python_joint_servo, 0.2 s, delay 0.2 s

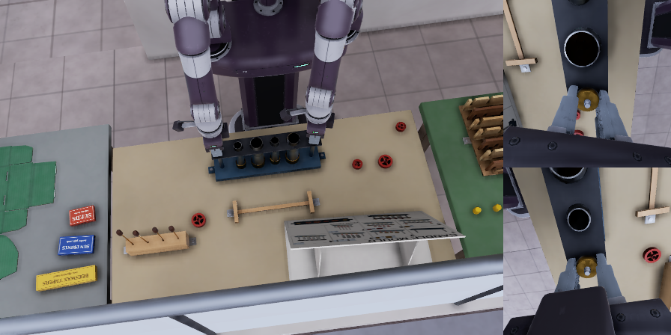R joints 4 9 39 114 0 18 -96, 340 -208 958, -1 0 -100, 100 3 -1, 27. L joints -21 17 30 117 -1 17 97, 338 85 957, 0 1 -100, -97 26 0, 27. Torso joints 771. Base. Camera 951 -106 2162, -40 0 -91, 11 99 -5
right.servo_j([0.068, 0.155, 0.687, 1.997, 0.001, 0.306, -1.675])
right.gripper.move(0.027)
left.servo_j([-0.362, 0.292, 0.518, 2.038, -0.019, 0.297, 1.693])
left.gripper.move(0.027)
torso.move(0.771)
base.move(0.000, 0.000, 0.000)

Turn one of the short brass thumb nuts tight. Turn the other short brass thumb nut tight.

right.servo_j([0.066, 0.150, 0.723, 1.966, -0.005, 0.315, -0.754])
right.gripper.move(0.000)
left.servo_j([-0.367, 0.314, 0.493, 2.061, -0.027, 0.271, 0.794])
left.gripper.move(0.000)
torso.move(0.774)
